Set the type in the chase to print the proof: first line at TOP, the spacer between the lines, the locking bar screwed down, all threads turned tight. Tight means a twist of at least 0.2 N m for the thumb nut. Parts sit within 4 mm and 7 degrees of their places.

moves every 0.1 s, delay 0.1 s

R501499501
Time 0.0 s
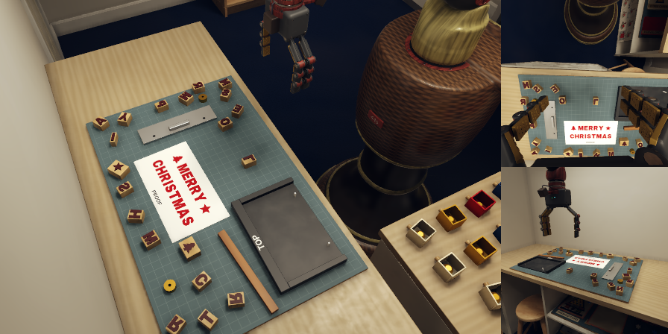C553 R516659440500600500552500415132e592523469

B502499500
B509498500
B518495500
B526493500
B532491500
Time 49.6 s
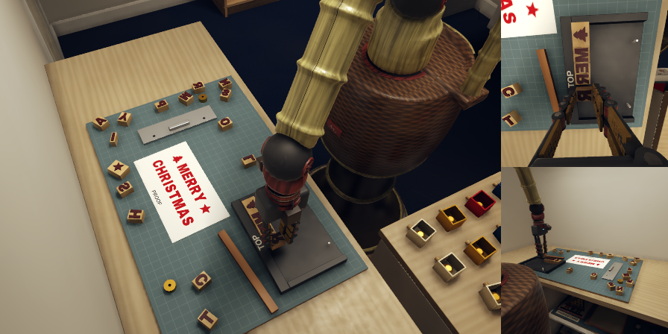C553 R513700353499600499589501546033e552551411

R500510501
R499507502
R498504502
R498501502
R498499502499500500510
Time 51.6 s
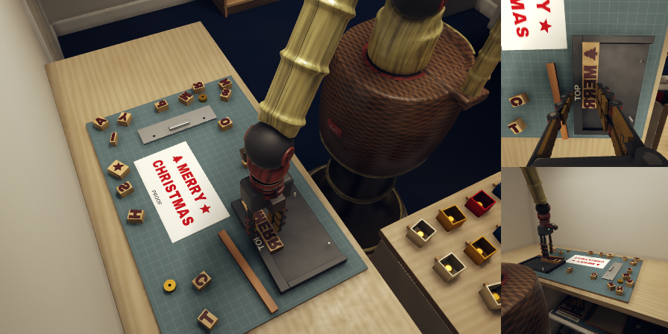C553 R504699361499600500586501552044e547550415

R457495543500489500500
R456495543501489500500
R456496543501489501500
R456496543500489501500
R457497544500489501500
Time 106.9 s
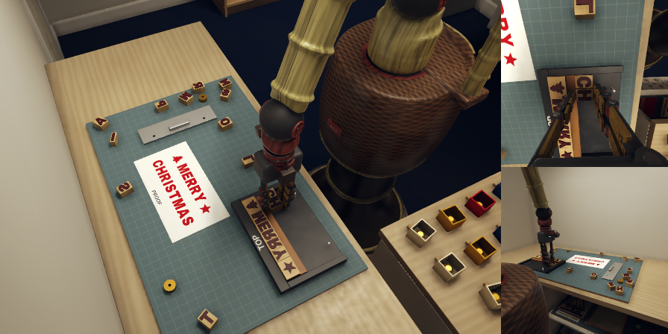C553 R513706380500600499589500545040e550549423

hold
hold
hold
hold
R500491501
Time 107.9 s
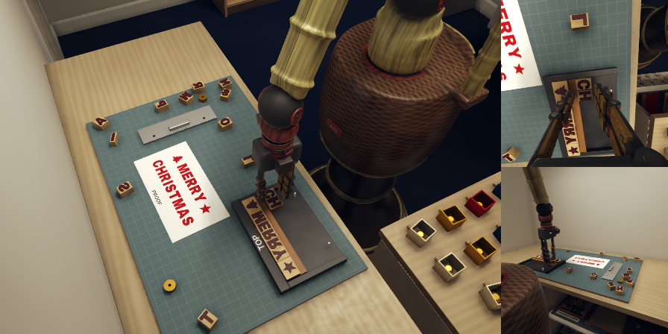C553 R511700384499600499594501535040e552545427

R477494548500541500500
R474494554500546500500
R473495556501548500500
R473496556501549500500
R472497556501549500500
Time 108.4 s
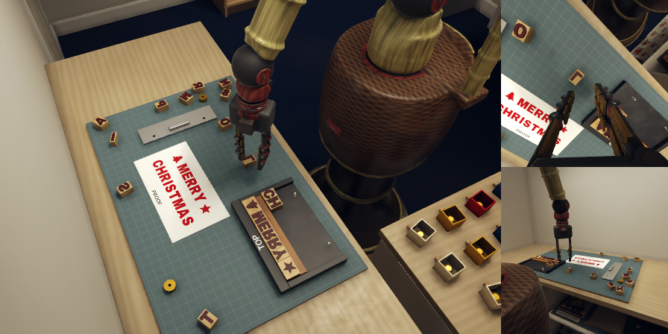C553 R497697410500600499591500458040e547541441

R472497557501549500500
R472498557501549500500
R472499556501548500500
R472500556501548500500
R473500556501549500500
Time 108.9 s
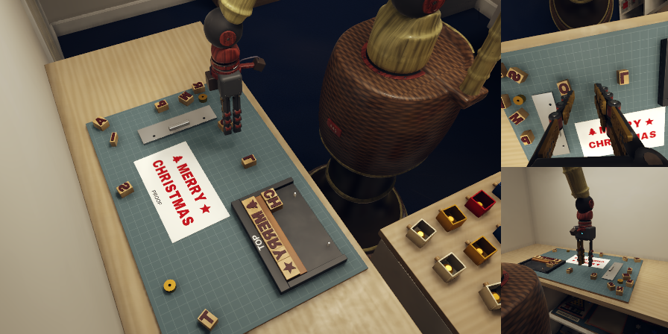C553 R482697439500600499525499403040e540541455

R473501556501549500500
R473502555501549500500
R472503555501549500500
R472503554502548500500
R475504550502544500500
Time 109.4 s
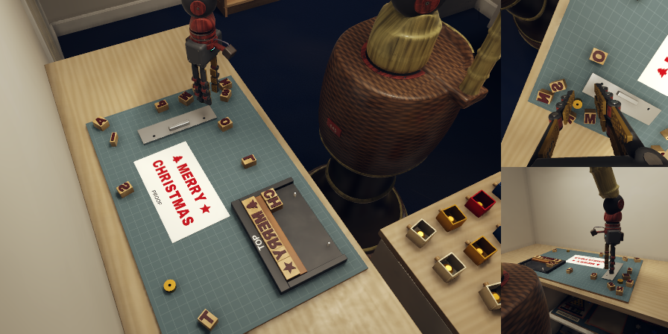C553 R467699468500600498440499420040e531545470

R479505542501538501500
R486507530501527501500
R491507518501516501500
R496505507501507501500
R499500502
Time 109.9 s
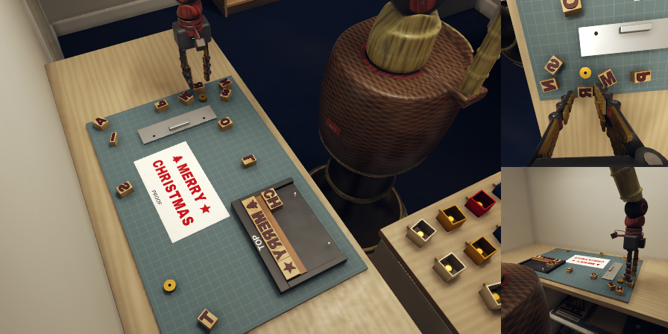C553 R458703485500600499408499460040e524551480

R501498500501500500500
hold
hold
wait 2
R502498499
R503498498
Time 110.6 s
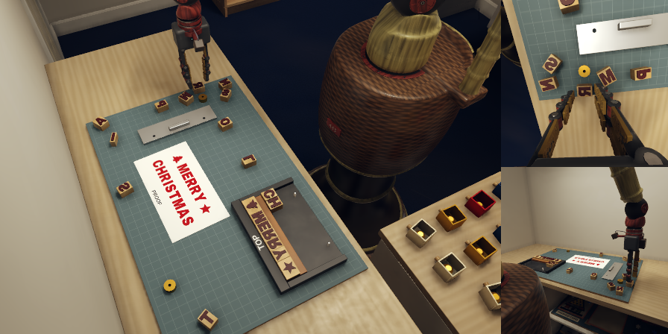C553 R458703486500600500408500461040e523552480

hold
hold
hold
R500502500
R499506501
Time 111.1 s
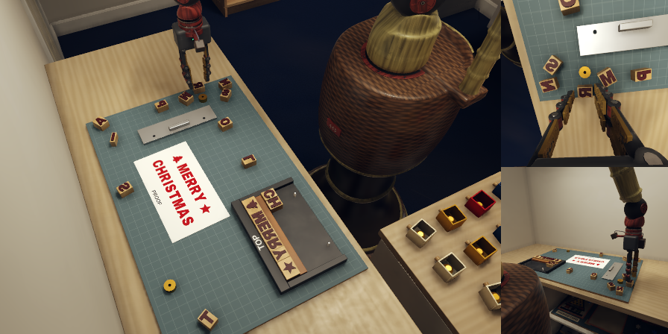C553 R458703485500600500408500461040e523551480

R500509501
R501509500
R501506500
R501503500
hold
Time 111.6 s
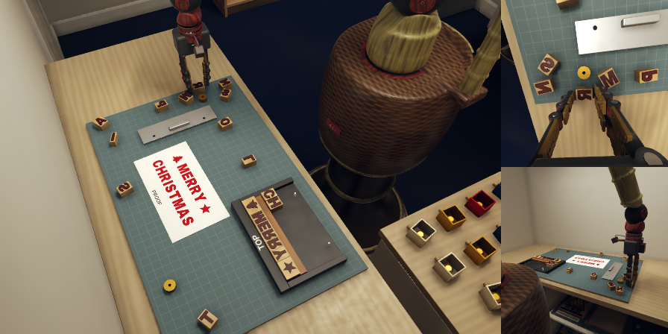C553 R458708486500600500408500461040e521555480

hold
R501498500500500500489
hold
hold
hold
hold
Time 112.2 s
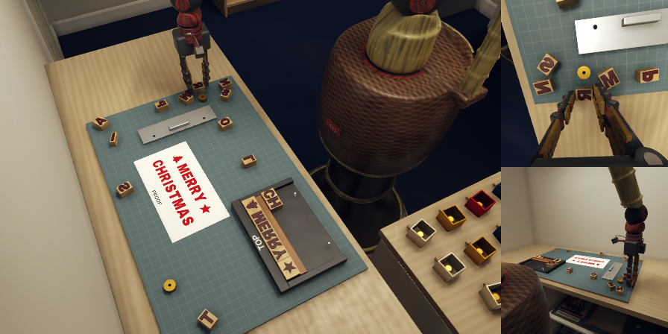C553 R458708486500600500408500461034e520555480

hold
hold
R501498499500500500495
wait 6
R502492500
R502486500
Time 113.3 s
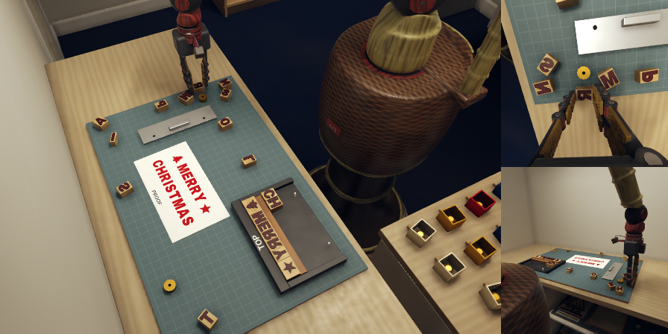C553 R458708485500600500408500461033e520555480

R501480500
R501478499
R504481495500496500500
R507486488500490500500
R514490476500480500500
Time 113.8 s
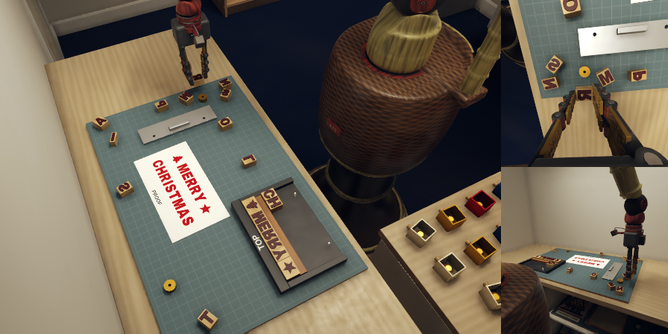C553 R458699485500600499409500459033e525550479

R519491464500471500500
R524492455500464500500
R527493450500459500500
R529494448500457499500
R529495448500456499500
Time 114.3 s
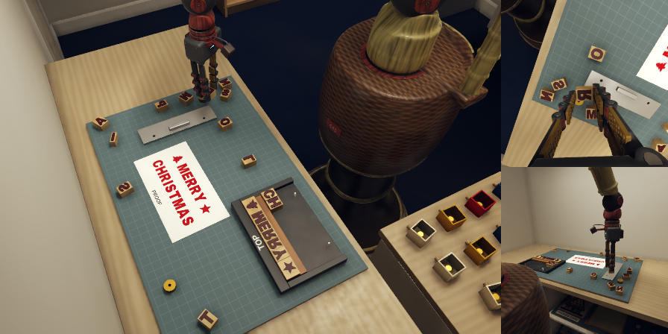C553 R470695463499600501450500413033e533544469

R528495448499456499500
R528496448499456499500
R528497448499456499500
R528497447499456500500
R528498447499456499500
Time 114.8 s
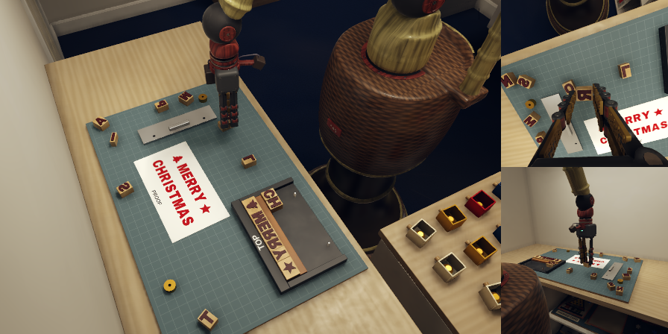C553 R484694435499600502528502404033e541540456

R528499448499456499500
R527500448498456499500
R527500448498456499500
R528500448499456499500
R528501448499456500500
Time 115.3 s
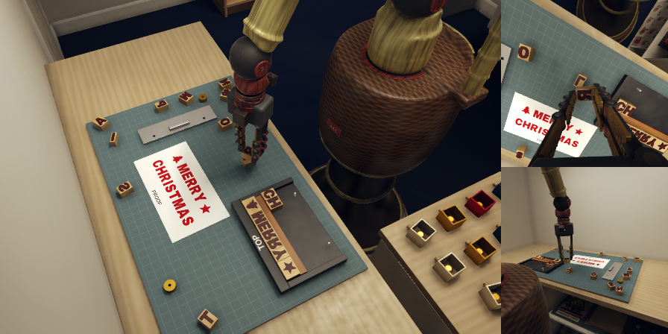C553 R499694408499600501589501454033e548540443

R527502448499456499500
R526503450499457499500
R524504454498461499500
R521504460498466499500
R515506472499476499500
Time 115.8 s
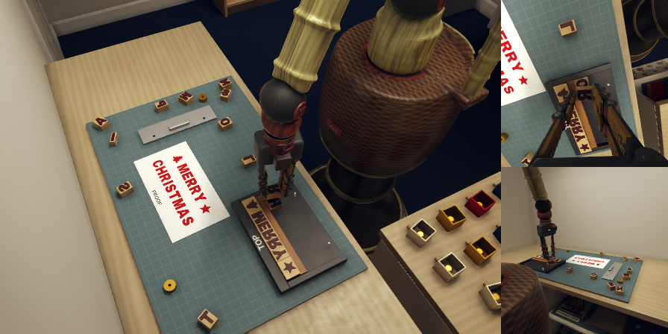C553 R513697382499600500596501527033e554542429

R509507483499485500500
R504505493499493500500
hold
hold
hold
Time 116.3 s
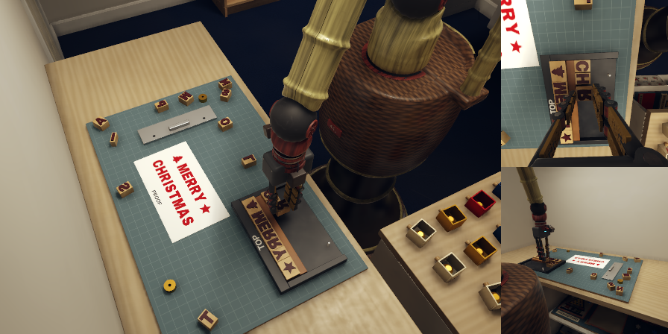C553 R516699375499600500589501546033e555545423

hold
hold
R500498502
R499498503
hold
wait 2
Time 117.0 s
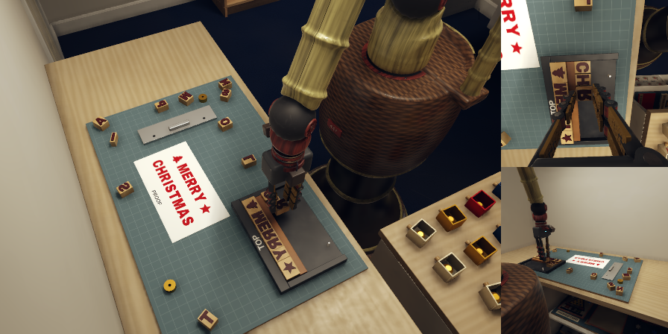C553 R516699375499600500589501545033e555545424

R502500499
R502502499
R502505500
R501508501
R501510501
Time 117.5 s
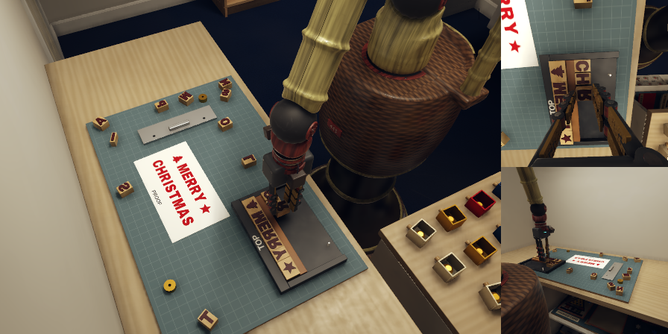C553 R516700374499600500589501545033e555546422

R500510502
R499507502
R498504503
R498501503
R498500504500500500510
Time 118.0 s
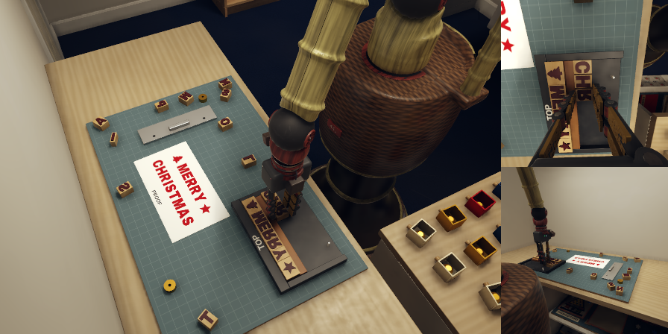C553 R516706375499600500589501545033e552549420

R498499503500500500507
hold
hold
hold
hold
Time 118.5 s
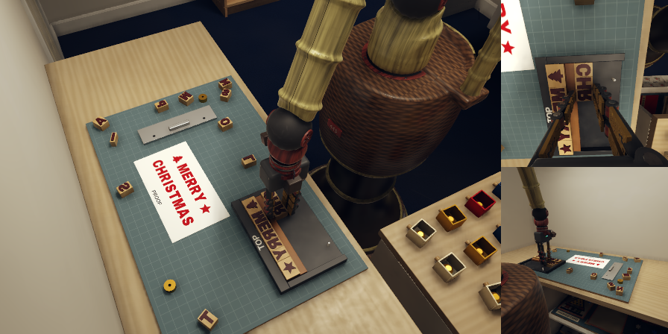C553 R515706375499600500589501545039e552549420

hold
hold
hold
R501491501
R500484501500500500504
R495482504500502500500
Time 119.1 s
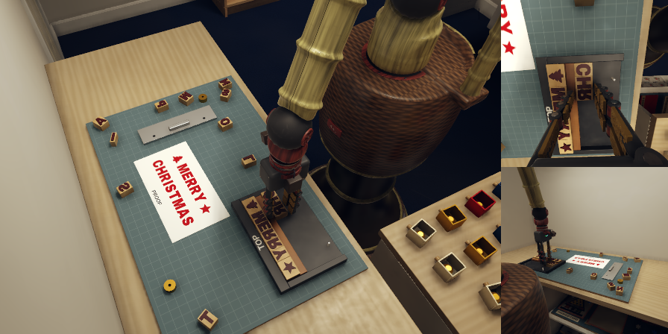C553 R515704375499600500589501545040e552549421

R488487508500506500500
R476490514500513500500
R465492519500518500500
R456494525500523500500
R451494528500526500500
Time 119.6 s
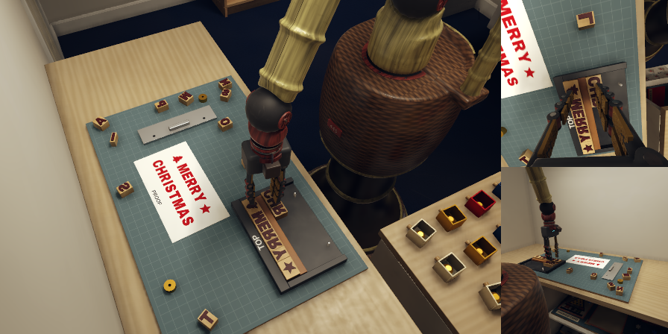C553 R506699380499600500595501530044e549546426

R450495529500527500500
R449495528500527501500
R449496529500528501500
R449497529501528501500
R448498529501527501500
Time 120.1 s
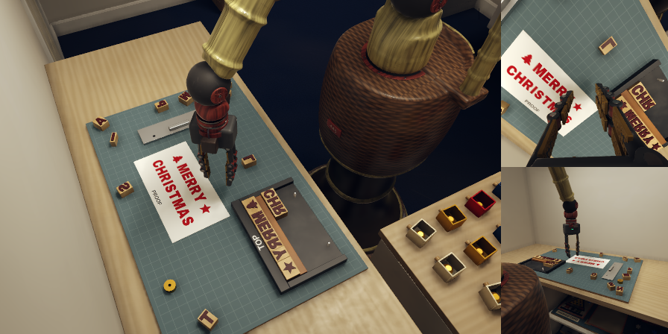C553 R476697396500600499597500476044e536549434

R448498529500527501500
R449499529500527501500
R449499529500527501500
R449500529500527500500
R448500528500527501500
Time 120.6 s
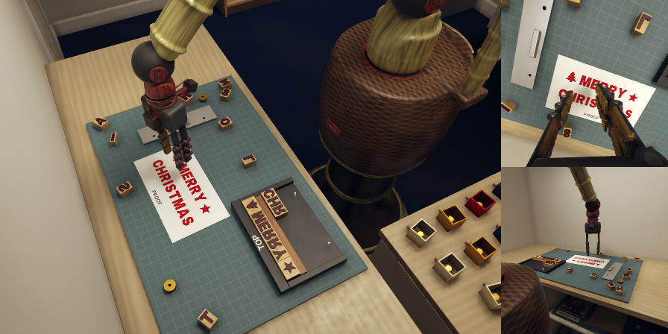C553 R448697411500600499574499433044e522557441

R449501528501527501500
R449502528501527501500
R449502528500527501500
R450503528500527501500
R455504525500525502500
